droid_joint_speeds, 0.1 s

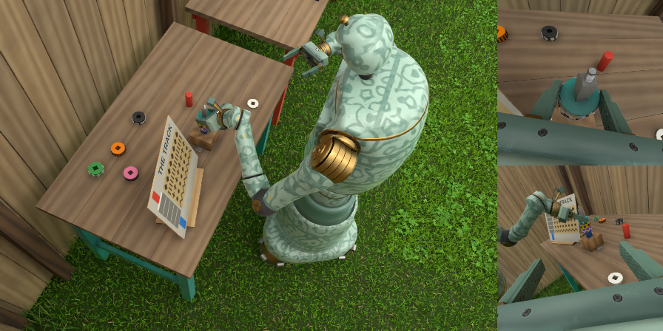R joints -28 18 32 123 -91 86 -99, 309 -271 935, 55 83 -9, 82 -55 -13, 110. L joints 30 17 -41 111 30 -85 -127, 541 63 883, 72 -24 -65, -33 -94 -1, 54. Torso joints 316. Base. Camera 154 873 2171, 11 -47 -88, -92 -38 9

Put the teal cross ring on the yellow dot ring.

[0.00, 0.00, 0.00, 0.00, 0.00, 0.00, 0.00, 0.00, 0.00, 0.02, 0.00, 0.00, -0.01, 0.01, 0.00, 0.27, 0.000, 0.000, 0.000, 0.00]
